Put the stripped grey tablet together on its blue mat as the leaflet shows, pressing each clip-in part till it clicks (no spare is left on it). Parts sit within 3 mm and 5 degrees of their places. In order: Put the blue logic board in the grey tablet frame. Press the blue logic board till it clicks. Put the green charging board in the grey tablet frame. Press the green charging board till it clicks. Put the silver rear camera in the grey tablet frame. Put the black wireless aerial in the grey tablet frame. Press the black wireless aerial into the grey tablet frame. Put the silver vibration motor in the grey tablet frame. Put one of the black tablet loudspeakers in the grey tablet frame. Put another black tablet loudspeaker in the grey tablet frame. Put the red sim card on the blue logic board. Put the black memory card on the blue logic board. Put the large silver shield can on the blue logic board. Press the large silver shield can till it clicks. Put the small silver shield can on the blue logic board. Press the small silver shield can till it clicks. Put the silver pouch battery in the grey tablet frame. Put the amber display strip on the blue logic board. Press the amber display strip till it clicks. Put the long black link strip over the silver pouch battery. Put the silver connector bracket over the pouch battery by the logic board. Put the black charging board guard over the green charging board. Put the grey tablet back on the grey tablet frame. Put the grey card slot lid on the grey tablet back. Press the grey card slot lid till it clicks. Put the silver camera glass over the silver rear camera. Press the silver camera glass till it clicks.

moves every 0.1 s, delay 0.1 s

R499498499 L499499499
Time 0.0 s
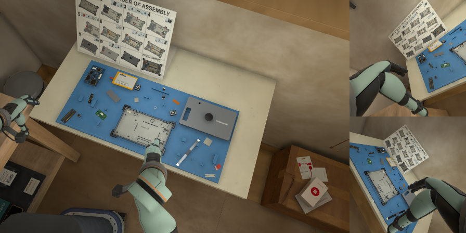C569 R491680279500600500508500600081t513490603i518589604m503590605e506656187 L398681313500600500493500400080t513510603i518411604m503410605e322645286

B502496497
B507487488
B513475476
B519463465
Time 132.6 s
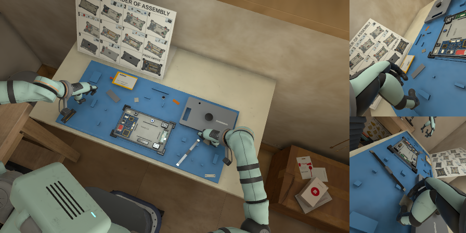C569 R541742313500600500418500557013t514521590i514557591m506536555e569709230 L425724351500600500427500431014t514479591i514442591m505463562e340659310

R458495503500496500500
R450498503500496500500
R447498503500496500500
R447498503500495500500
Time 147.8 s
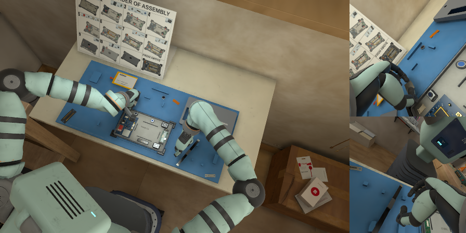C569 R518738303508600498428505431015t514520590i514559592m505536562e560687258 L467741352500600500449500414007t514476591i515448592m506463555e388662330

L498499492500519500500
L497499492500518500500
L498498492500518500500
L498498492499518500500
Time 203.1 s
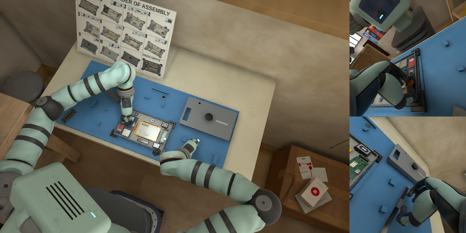C569 R523741301509600498566495575014t514521591i515559592m506536562e564673248 L460745340498600500484500599001t515471590i516451591m505463561e397708331

Li500503499m500500497
hold
L499497499m500500497
L499495499
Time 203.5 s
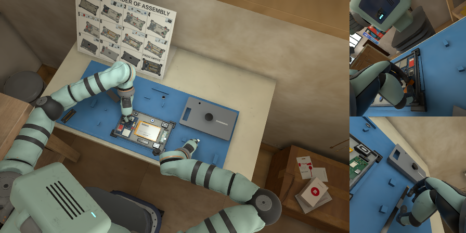C569 R523740301509600498566495575014t514521591i515559592m506536562e564673248 L460745340498600500484500599001t515471590i515451591m505463557e397707331

L499493500i501503499
L499492499t500498499
L499494499i500502499
hold
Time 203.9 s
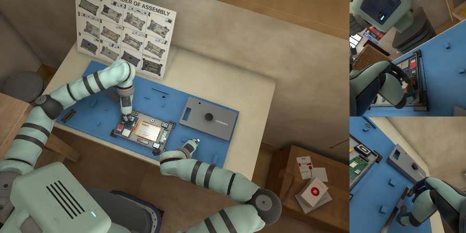C569 R523740301509600498566495575014t514521591i515559592m506536562e564673248 L460743341498600500484500599001t515471590i516451592m505463556e396706331

hold
Lm500500501
hold
L499498498500499500500
L499498499500498500500
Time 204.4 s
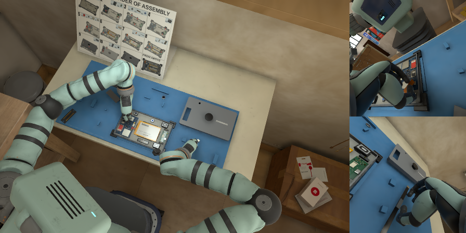C569 R523740301509600498566495575014t514521591i515559592m506536562e564673248 L460743341498600500484500599001t514471590i515451592m505464557e396706332

L499499499500497500500
L499499499500497500500
L499498499500498499500
L499498499500498499500
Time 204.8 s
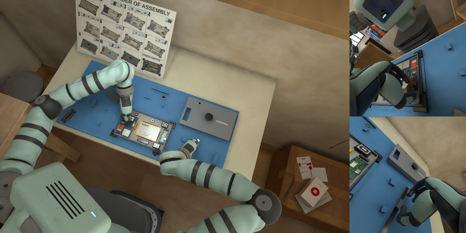C569 R523740301509600498566495575014t514521591i515559592m506536562e564673248 L460742341498600499479500598001t514471590i515451592m505464557e395707332

L499499500500497500500
L499499500500497500500
L499499499500497500500
L499499499500497500500
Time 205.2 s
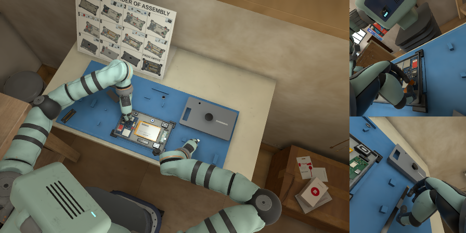C569 R523740301509600498566495575014t514521591i515559592m506536562e564673248 L460743341498600499475500597001t514471590i515451592m505464557e394707331

L499499499500498500500
L499498499500498500500
L499498499500497500500
L499499499500497500500
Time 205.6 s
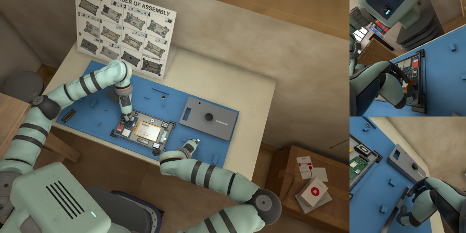C569 R523740301509600498566495575014t514521591i515559592m506536562e564673248 L460743341498600499471500596001t514471590i515451592m505464557e393707331

L500499499500498500500
L500498499500498499500
L499498499500497499500
L499499499500497500500
